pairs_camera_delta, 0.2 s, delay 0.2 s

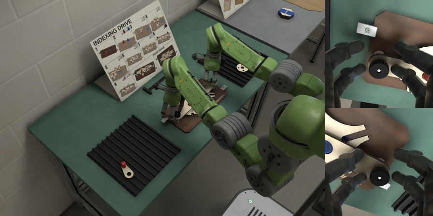R 216 -131 1469, 0 63 78, 18 -76 62, 37, tips 18 -26 147, 18 27 146, -18 26 146, -18 -26 146. L 45 17 1351, 0 63 78, 48 -68 55, 37, tips 19 27 146, 18 -26 147, -18 -26 146, -18 26 147. Base. Camera 1114, 0 -63 -78

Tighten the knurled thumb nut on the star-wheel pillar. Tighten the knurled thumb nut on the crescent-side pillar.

R: position x=+0 y=-1 z=+1 rotation rx=-0.1 ry=-0.1 rz=-0.2 grip=-3 thumb thumb_x=+0 thumb_y=+3 thumb_z=+0 index index_x=+0 index_y=-2 index_z=+0 middle middle_x=+0 middle_y=-2 middle_z=+0 ring ring_x=+0 ring_y=+2 ring_z=+0 | L: position x=+0 y=-1 z=-1 rotation rx=+0.0 ry=-0.1 rz=+0.1 grip=-3 thumb thumb_x=+0 thumb_y=-2 thumb_z=+0 index index_x=+0 index_y=+3 index_z=+0 middle middle_x=+0 middle_y=+2 middle_z=+0 ring ring_x=+0 ring_y=-3 ring_z=+0 | base forward=+0 left=+0 turn_left=+0.0
